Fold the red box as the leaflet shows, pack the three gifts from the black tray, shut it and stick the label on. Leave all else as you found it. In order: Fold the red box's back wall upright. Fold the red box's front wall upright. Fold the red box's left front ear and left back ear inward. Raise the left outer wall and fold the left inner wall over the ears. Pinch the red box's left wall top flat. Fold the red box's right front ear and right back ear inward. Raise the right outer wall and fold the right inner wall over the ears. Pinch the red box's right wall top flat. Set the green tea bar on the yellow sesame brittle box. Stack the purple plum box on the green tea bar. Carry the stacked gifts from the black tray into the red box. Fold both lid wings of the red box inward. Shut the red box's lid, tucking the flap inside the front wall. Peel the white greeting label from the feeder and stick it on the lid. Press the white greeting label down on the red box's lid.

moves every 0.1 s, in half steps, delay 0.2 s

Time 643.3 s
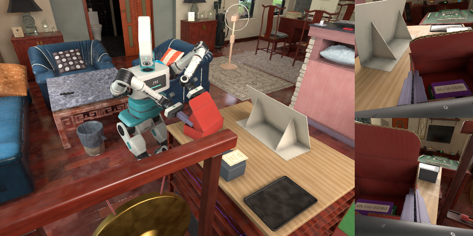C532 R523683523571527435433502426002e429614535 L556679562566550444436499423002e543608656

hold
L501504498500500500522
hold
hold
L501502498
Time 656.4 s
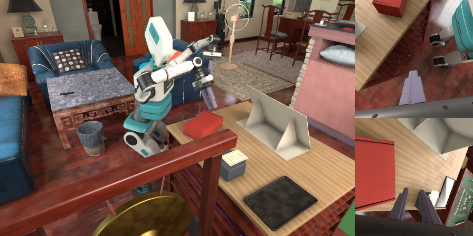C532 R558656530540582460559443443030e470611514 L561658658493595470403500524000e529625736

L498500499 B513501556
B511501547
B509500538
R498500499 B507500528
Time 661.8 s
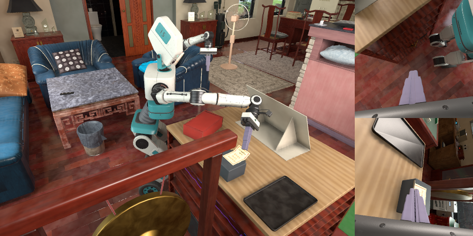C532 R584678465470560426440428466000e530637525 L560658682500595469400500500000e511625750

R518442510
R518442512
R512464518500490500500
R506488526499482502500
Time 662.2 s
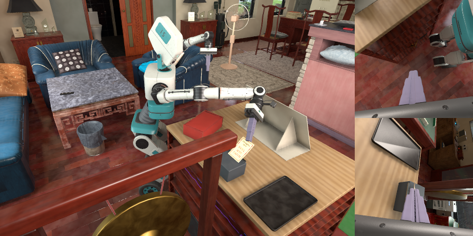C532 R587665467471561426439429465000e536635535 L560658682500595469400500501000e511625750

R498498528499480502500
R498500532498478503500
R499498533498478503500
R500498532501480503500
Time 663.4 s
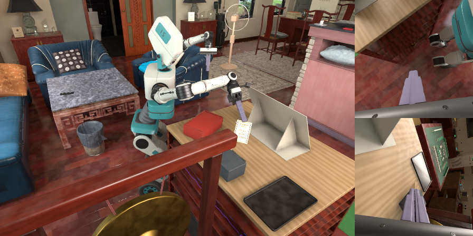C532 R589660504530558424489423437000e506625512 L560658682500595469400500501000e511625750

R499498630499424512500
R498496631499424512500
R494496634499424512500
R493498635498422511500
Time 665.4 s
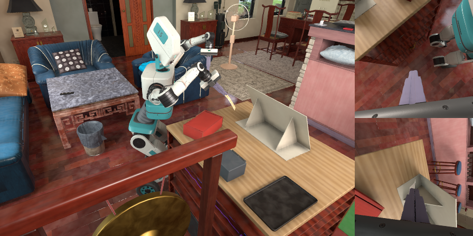C532 R573658570572569510570429493000e478628503 L560658672497595469400500510000e518625744

B477501437
R498500499500502500500 B475502432
B473502428
L500500500 B471502425
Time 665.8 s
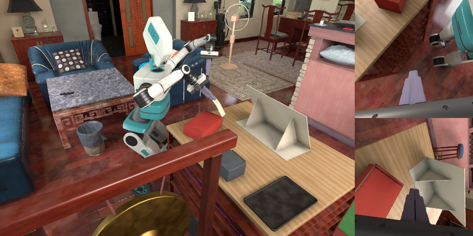C532 R546658548572569495566429478000e443628503 L555658651491595471405500531000e529625732

B471502423
B471502421
B471502421
B471502422
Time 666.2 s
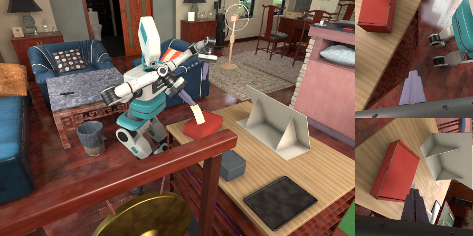C532 R515658533570569480560428465000e399628512 L545658632485595473413500550000e537625714

B472502424
B473502427
B474502431
B476502436
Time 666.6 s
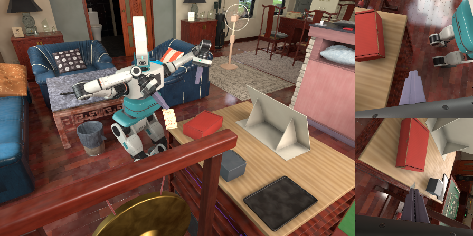C532 R477658524563569464550428451000e360628531 L530658613479595478428500569000e542625694

B479501442
B481501449
B484501456
R502500501 L502500501 B487500464
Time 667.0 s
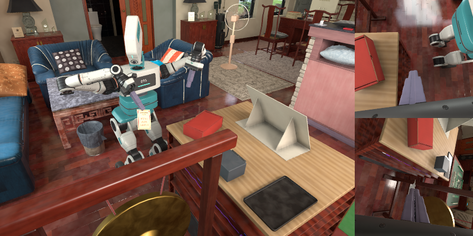C532 R443658524554569451539428442000e333628552 L513658600475595483444500583000e542625679

B490500473
R503500499 L502500501 B493500482
B496500490
R503500499
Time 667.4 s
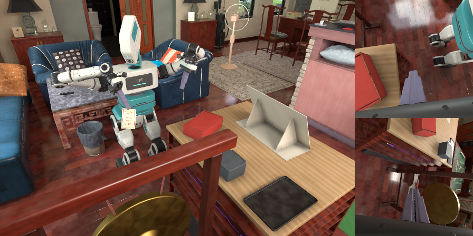C532 R429658527549569446533428439000e322628564 L505658596473595485452500588000e541625672

hold
hold
R500500500500498500500
hold
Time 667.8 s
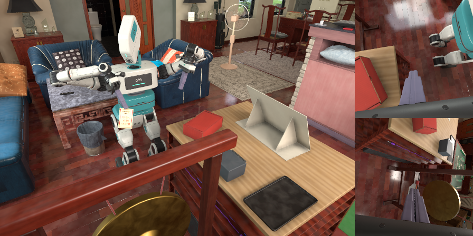C532 R428658527549569446533429438000e322628565 L505658596473595485452500588000e541625672

hold
hold
R547500505502490497500 L536514479495482504500
R591500511504480493500 L573528460489464509500
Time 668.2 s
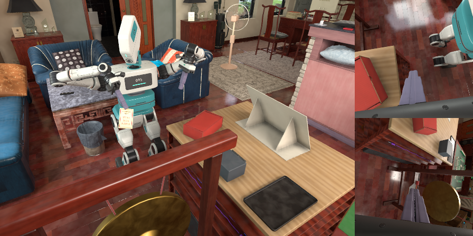C532 R428658527549569447533429439000e322628565 L505658596473595485452500588000e541625672

R610500512506478495500 L590534453487458513500
R608498513504478493500e567480473 L587532453488458511500
R605498513506476492500e566484477 L585530454488458511500
R605500513506476492500 L586532452486458510500
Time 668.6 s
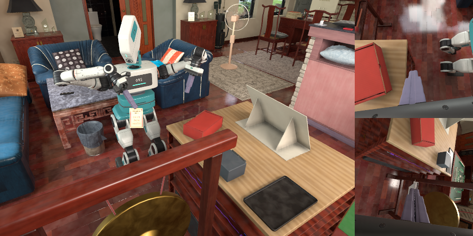C532 R447658529558569457539429441000e336623558 L520664587472591471431502573000e545632677

R606500514506476492500 L587532453487458508500
R605498513506476492500 L587530453487460508500e505516506
R605498513506478492500 L587530453486458510500e505514503
R605498513506478492500 L582528457486460510500e506516499
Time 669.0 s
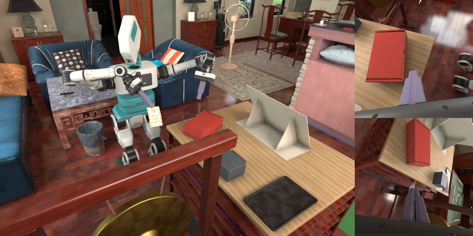C532 R474658532569567473547430446000e352623553 L542672576478585452410501544000e546638679

R604498515504476491500 L551518474492476504500
R602498514504478491500 L517504492497492501500
R596498512506480492500
R591500511504482493500
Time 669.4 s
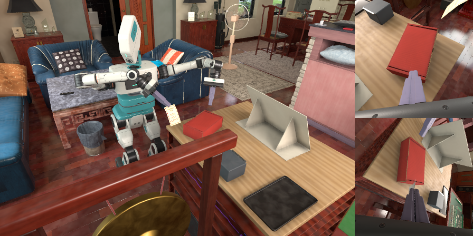C532 R497658536576564489552429451000e372628550 L554676570484581444403499526000e547640678

R581502509502488494500
R570504507501494496500
R564506505
R560508504
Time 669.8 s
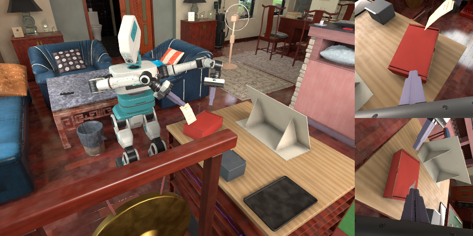C532 R515658538579561499554429455000e390633551 L554676570484581444403499526000e547640679

R558506503
R558508503
R558510503
R555506504
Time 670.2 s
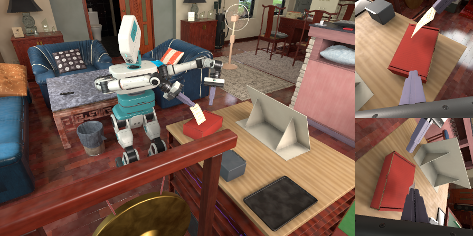C532 R527660539579561499554429455000e404636557 L554676570484581444403499526000e547640679

R534502504
hold
hold
R499500497
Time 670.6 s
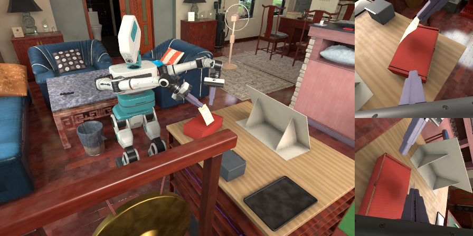C532 R537661540579561499554429455000e413638563 L554676570484581444403499526000e547640679

hold
hold
R501506503
R501514506
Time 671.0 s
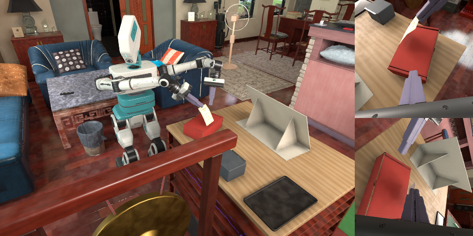C532 R536661539579561498554429455000e413638563 L553676570484581444403499526000e547640679

R501516506
R499514504
R493516507496500495500
R489518509492500490500
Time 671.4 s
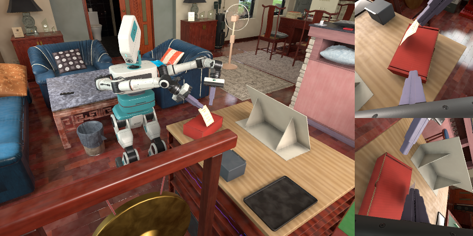C532 R537664540580561498554429455000e412639561 L554676570484581444403499526000e547640679

R486518510491500489500e453494473
R485520512489500488500
R487520513489500488500
R488522511491498489500
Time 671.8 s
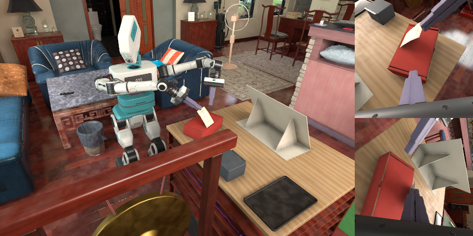C532 R534668542584554494548422460000e402638555 L553676570484581444403499526000e547640679

R489522509491498489500
R490522508491500489500
R490522508491500489500
R492526509491500489500
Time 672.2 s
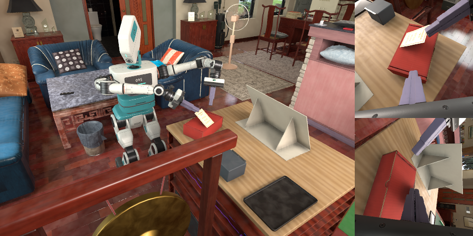C532 R531673545588546491540415466000e396636553 L554676570484581444403499526000e547640679

R493528507491500489500
R493528507491500489500
R495524504490500486500
R496520502489500488510
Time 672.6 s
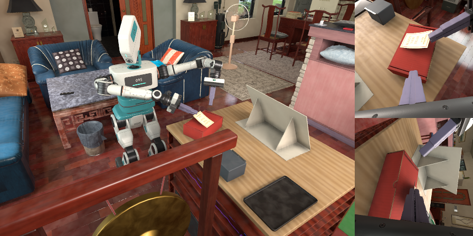C532 R530679547592537488533410473000e393644549 L554676570484581444403499526000e547640679

R498510499493500493500
hold
hold
R500498500
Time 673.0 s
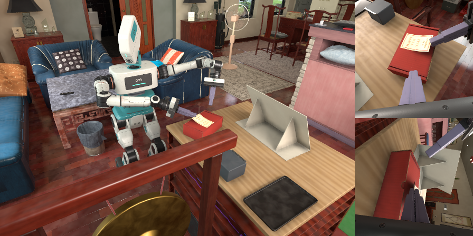C532 R529682547594530486526406478000e391654547 L553676570484581444403499526000e547640679

hold
R499498502
R492496502
R482492502
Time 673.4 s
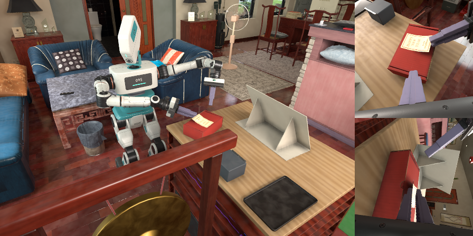C532 R529682547594530486526406478010e391654547 L553676570484581444403499526000e547640679

R477492501
R479494503
R481494504
R481494504
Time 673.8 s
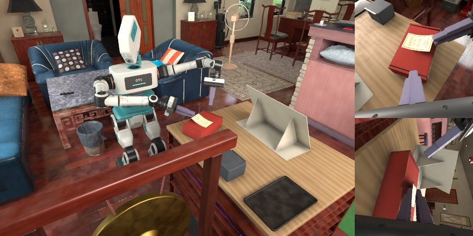C532 R525680547594530486526406478010e387654546 L553676570484581444403499526000e547640679

R487496501
hold
hold
R501516506498514506490e515510503 L491504460503502499500
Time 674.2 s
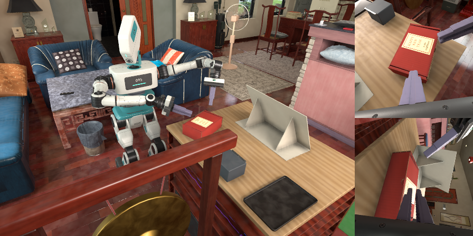C532 R522679548594530486526406478010e384653545 L553676570484581444403499526000e547640679

R500530510495528511500e533516508 L483508421507502497500
R500534510494532513500 L479510406508500498500
R499532512495532511500 L481508410508500498500
R498530513495532511500 L482508413507502497500
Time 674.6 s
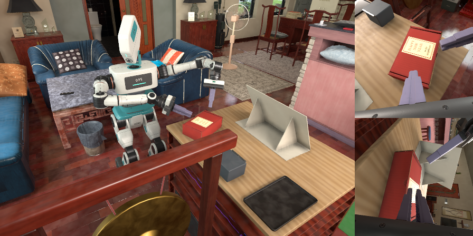C532 R522684550589535470529407476009e391656547 L551677556484584447404498527000e544637663

R497530512494530513500 L481512417507502497500
R501524503496520509500 L485514427505500496500
R505514496 L489518437505500496500
R507512493 L494522448504500498500
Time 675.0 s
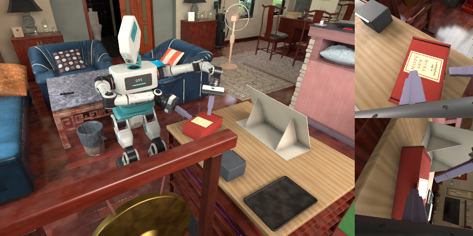C532 R522690552578540452531409474000e402657552 L547680538484587453404498528000e535636641

R507510493 L494524459504498498500
R505506496 L497520479
L500516493
L504514501500500500500
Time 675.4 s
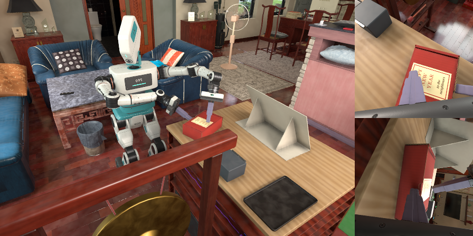C532 R523692550577540451531409474000e403658552 L545685529486588455404498528000e528639628

L501514503
L488516514
L473516525e532484546
L463516533
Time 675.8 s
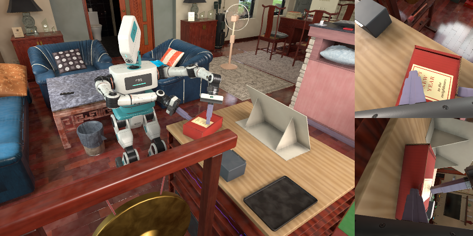C532 R523692550577540451531409474000e403658552 L545685530486588454404499527000e530639631

L460514534
L460514534
L460512534
L460512534
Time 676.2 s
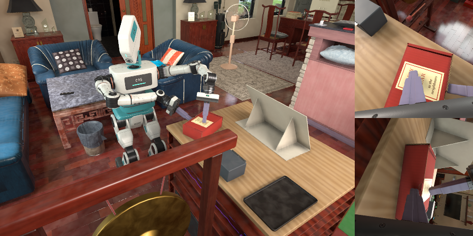C532 R523692551577540451531409473000e403658552 L537686536487588454404500527000e536635641

L463510533
L463510533
L464508531
L477508520
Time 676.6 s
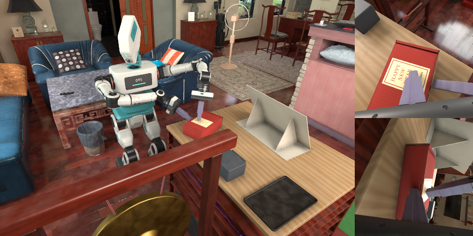C532 R523692551577541451531409473000e403658552 L531686542487588454404500527000e539633648

hold
hold
hold
hold
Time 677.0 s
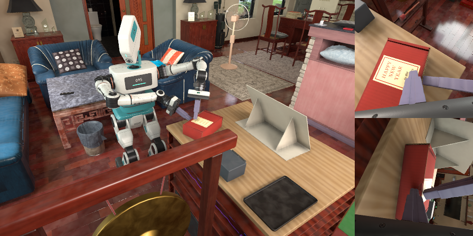C532 R523692551577541451531409473000e403658552 L527686545486588455404499527000e539633650

L502486508
R499500497 L508468517499500502540
R483490493 L517458531497500501540
R466476486503500502540 L522462549497500501540
R460462480505500506540 L527464567494500501540
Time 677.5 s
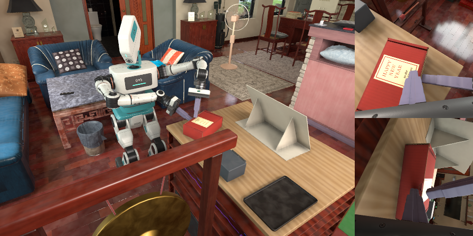C532 R521692550577541451531409474000e401657551 L529681549486588454404499527000e540631654

R464450475507500507540 L535468580493500503540
R468438469509500511540 L538472586493500503526
R469428464512500515540 L536472585493500503500e513518588
R469424464513500516520 L535472587495500504500e507520582
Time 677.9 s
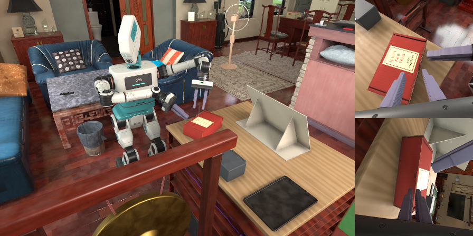C532 R514683545575546453535412469030e393648548 L536674563485585450404499527060e545634673

R471430468513500513500 L534472586495500504500e503526577
R482458480507500507500 L535472584493502503500
R495486494 L534474579494502501500
L521484548
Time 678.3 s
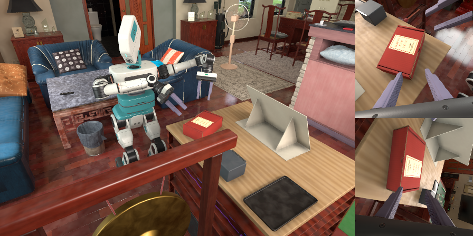C532 R507667538570557458544419462059e388638549 L543667583483582445404498527060e546640691

L507496514
hold
hold
hold
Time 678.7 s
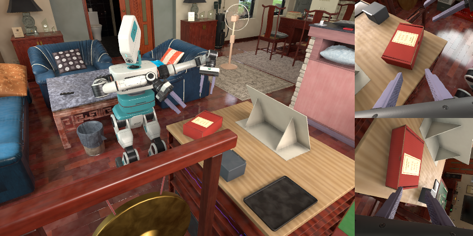C532 R507666537570558458544419462059e388638549 L547665591483581444404499528060e546643695

L498500499
hold
hold
hold
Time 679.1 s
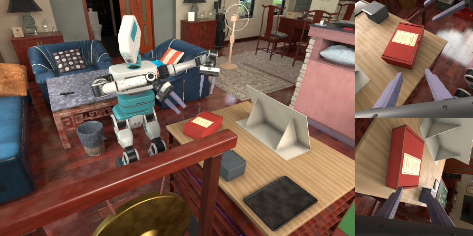C532 R507666537570558458544419462059e388638549 L547665591483581444404499528060e546643695

hold
hold
hold
hold
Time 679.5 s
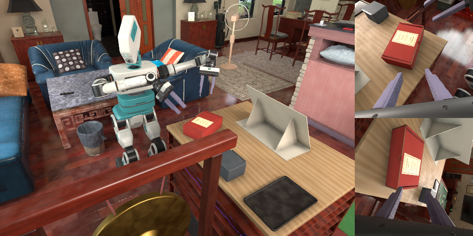C532 R507666537570558458544419462059e388638549 L547665591483581444404499528060e546643695

hold
hold
hold
hold
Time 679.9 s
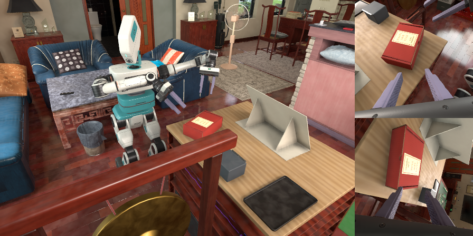C532 R507666538570558458544419462059e388638549 L547665591483581444404499528060e546643695

done
